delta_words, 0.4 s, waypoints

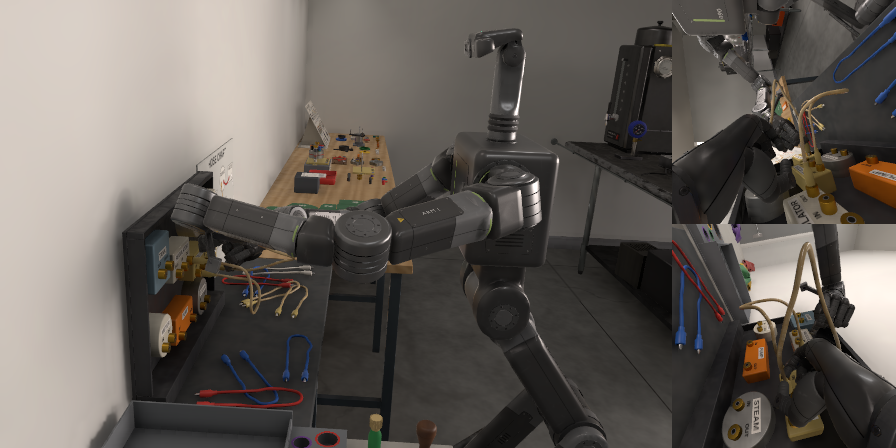R -233 523 1295, -73 62 -29, -3 -46 -89, 0, tips 17 36 106, 19 54 108, 6 45 63, -11 43 56, -22 42 51. L -233 436 1205, -46 62 64, -83 -4 -56, 5, tips 18 -32 106, 18 -62 108, 7 -43 74, -10 -40 66, -22 -39 60. Base. Camera 1513, 1 29 96, 100 -4 0

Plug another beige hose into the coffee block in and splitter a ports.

R left 10 down 1 near 3 open 1t501507497i501493496m500500500r500499500l500500500 L right 0 open 1t500501500i500500500m500500500r500500500l500500500
